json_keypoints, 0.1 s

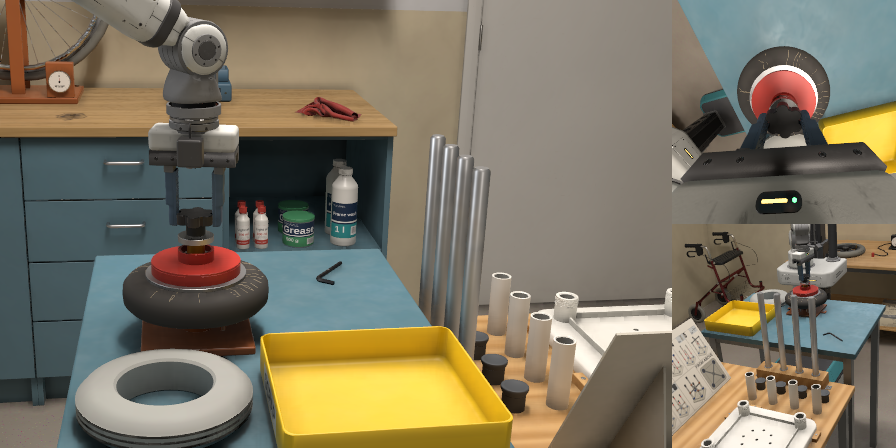R 547 235 173, 1 0 -100, 98 -18 1, 46. Base. Camera 511 -932 534, 18 94 -30, 98 -18 4
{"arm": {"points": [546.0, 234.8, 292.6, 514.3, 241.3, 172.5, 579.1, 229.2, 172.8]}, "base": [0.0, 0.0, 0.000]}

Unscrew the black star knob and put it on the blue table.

{"arm": {"points": [546.4, 234.6, 292.4, 521.5, 226.3, 172.2, 572.3, 244.2, 172.5]}}
